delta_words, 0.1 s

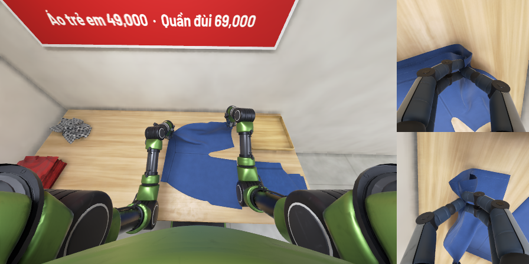R 194 693 516, 0 98 21, 33 20 -92, 0, tips 0 -6 141, 12 7 143, -12 6 144. L -182 750 464, 0 97 26, 40 -24 89, 0, tips 0 6 141, 12 -7 144, -12 -6 144. Base. Head 0 57. Camera 1649, 0 84 54, 100 0 0

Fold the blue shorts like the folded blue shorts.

R right 2 up 33 near 27 tipaway 4 ccw 1t500520488i500484492m500483492 L up 3 near 4 tipaway 0t500480488i500518491m500516492 B500500500
